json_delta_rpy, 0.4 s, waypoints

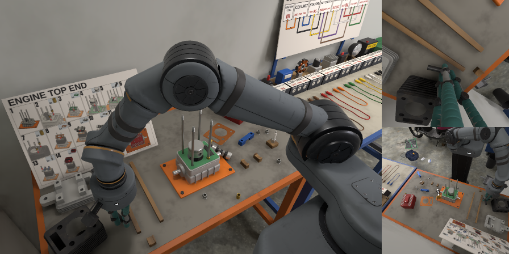R 438 356 31, 6 2 -100, -20 -98 -3, 15. Base. Camera 35 383 684, 65 -39 -65, -50 -86 2

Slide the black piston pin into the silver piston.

{"arm": {"position": {"x": -4.2, "y": -101.3, "z": 118.2}, "rotation": {"roll": 0.3, "pitch": -0.1, "yaw": -6.6}, "grip": 0.00}, "base": {"forward": 0.0, "left": -0.1, "turn_left": 0.0}}
